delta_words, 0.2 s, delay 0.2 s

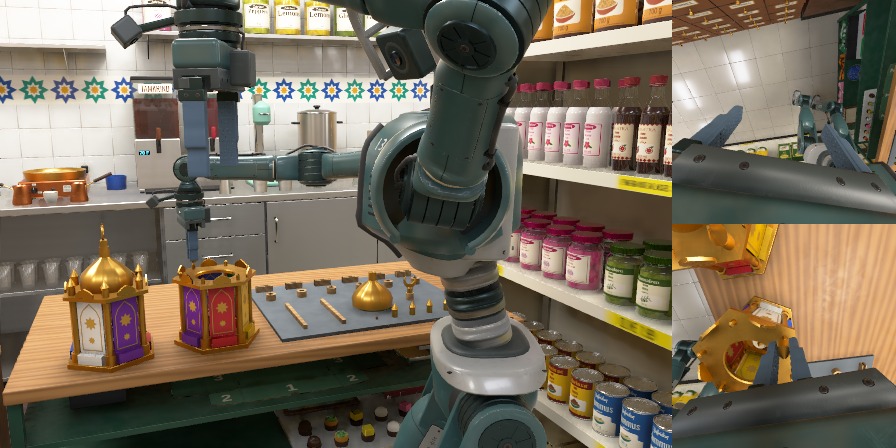R -347 343 1412, 1 100 0, -41 0 91, 16. L -131 54 654, 0 100 0, 7 0 100, 110. Base. Camera 538, 0 19 98, 100 1 0

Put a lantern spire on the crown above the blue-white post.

R down 16 away 1 tipaway 0 close 15 L right 0 B500500500
